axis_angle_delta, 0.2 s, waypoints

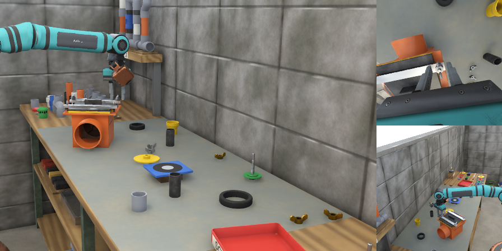R 664 438 186, 0 0 -100, 100 -8 0, 36. Camera 780 -1529 547, 9 97 -24, 100 -9 2

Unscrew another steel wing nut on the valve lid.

position: 0.0 0.0 0.0; gripper: 0.4
